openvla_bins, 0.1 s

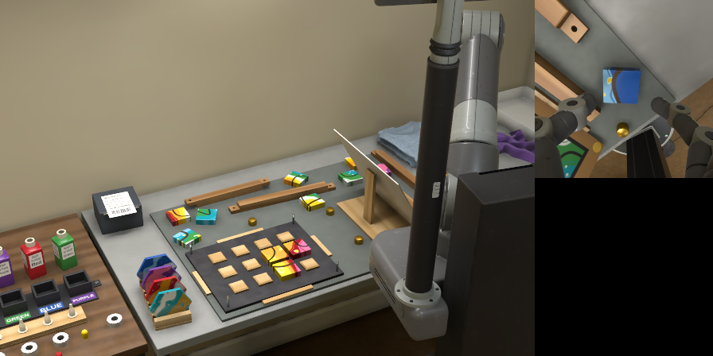R 525 62 2335, 1 85 52, 94 18 -31, 66, tips 0 -46 175, 30 125 157, 0 44 178, -30 125 157. Base. Camera 1363, -1 -85 -52

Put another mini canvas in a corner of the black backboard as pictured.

128 131 131 128 128 128 112 128 128 128 128 128 128 128 128 128 128 128 128 128 128 128
